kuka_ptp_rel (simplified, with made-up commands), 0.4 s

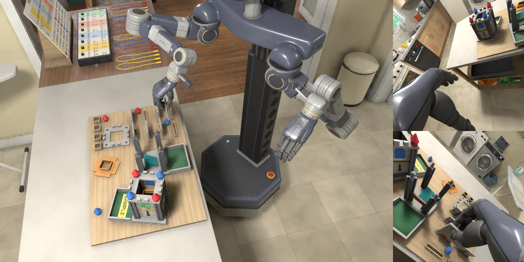R joints 27 106 -85 113 74 -98 106, 431 -84 218, -5 2 -100, 92 -38 -5, 1, tips 16 39 124, 21 57 125, 4 54 125, -13 51 121, -28 52 110. L joints -77 -66 147 121 90 -113 5, 274 411 279, 0 0 -100, -100 0 0, 96, tips 15 12 123, 21 -106 124, 4 -106 125, -13 -107 122, -28 -104 102. Torso joints 545. Base. Camera 970 745 1219, -41 -49 -77, -74 67 -3

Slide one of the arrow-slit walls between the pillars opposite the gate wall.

R: PTP_REL {A1 -5.36, A2 1.25, A3 2.54, A4 -24.76, A5 5.46, A6 1.13, A7 -19.07}
R: GRIP(0.0)
R: SET_index({index_x 0.1, index_y -1.2, index_z -0.2})
L: PTP_REL {A1 0.04, A2 -0.02, A3 0.08, A4 0.00, A5 0.08, A6 -0.04, A7 0.00}
